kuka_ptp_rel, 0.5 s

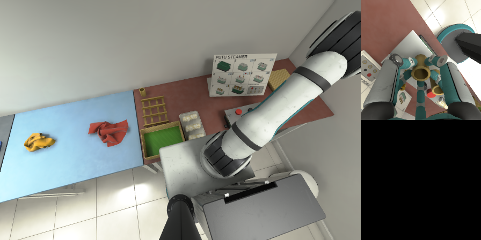R joints 66 37 109 0 33 -151, 262 -457 168, 0 0 -100, 10 100 0, 38, tips 0 -27 146, 26 -8 147, 16 23 147, -16 22 147, -26 -9 147. Torso joints 812. Base. Camera 0 167 937, 42 -11 -90, -27 -96 0

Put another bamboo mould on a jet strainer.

PTP_REL {A1 0.01, A2 0.20, A3 -0.01, A4 0.00, A5 -0.19, A6 -0.01}
GRIP(56.6)
SET_thumb({thumb_x 0.0, thumb_y -9.9, thumb_z 0.5})
SET_index({index_x 10.1, index_y -3.8, index_z 0.1})
SET_middle({middle_x 5.8, middle_y 6.5, middle_z 0.2})
SET_ring({ring_x -5.5, ring_y 8.3, ring_z 0.8})
SET_little({little_x -8.0, little_y -2.7, little_z 0.4})
